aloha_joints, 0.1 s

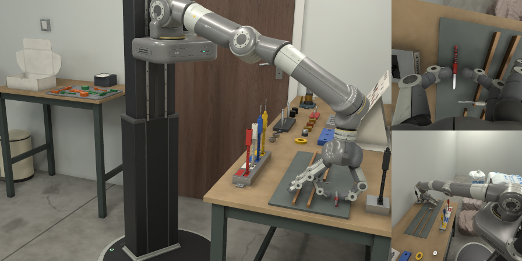R joints -15 99 -25 17 -3 75 131, 810 105 6, 5 -13 -99, -78 -62 4, 19, tips 0 -22 158, 30 125 157, 0 20 160, -30 125 157. Torso joints 972. Base. Camera 1550 -913 556, -79 55 -28, 57 82 2
[-0.256, 1.733, -0.428, 0.297, -0.055, 1.308, 2.290, 0.12, 0.000, -0.022, 0.158, 0.030, 0.125, 0.157, 0.000, 0.020, 0.160, -0.030, 0.125, 0.157, 0.972, 0.000, 0.000, 0.000]

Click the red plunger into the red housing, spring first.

[-0.243, 1.772, -0.456, 0.214, -0.056, 1.365, 2.283, 0.12, 0.000, -0.021, 0.157, 0.030, 0.124, 0.157, 0.000, 0.020, 0.160, -0.030, 0.124, 0.157, 0.973, 0.000, 0.000, 0.000]
